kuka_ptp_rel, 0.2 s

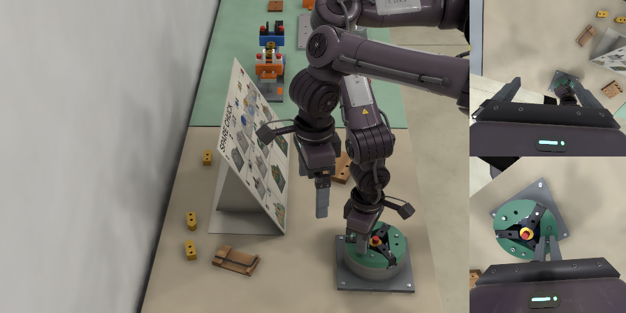R joints 95 7 -127 104 -53 -4 -137, 360 -17 93, 0 0 -100, 62 78 0, 8. L joints 124 19 -116 92 -76 31 159, 506 82 367, 0 0 -100, 0 -100 0, 110. Torso joints 888. Base. Camera 757 979 1161, -10 -79 -61, -98 16 -5

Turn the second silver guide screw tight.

R: PTP_REL {A1 -3.29, A2 2.32, A3 3.56, A4 -0.69, A5 -3.68, A6 -2.11, A7 20.08}
R: GRIP(0.2)
